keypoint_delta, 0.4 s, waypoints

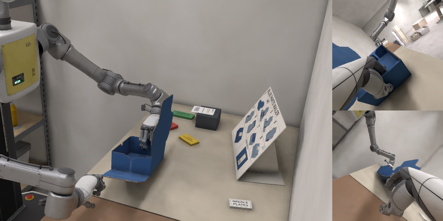R -203 850 1086, 26 84 48, 26 -54 80, 48, tips 13 18 134, 25 83 135, 7 82 135, -11 43 71. L -42 876 1478, -3 94 -34, 34 33 88, 3, tips 17 -42 133, 26 -62 134, 8 -61 134, -11 -47 60. Base. Camera 1696, 2 43 90, 100 -5 0

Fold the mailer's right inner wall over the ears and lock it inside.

R509502517502500503502492509t500500500m500501500r500501500 L490498469511507539513517545t501465482i496519492m498514493r500502501 B500500501
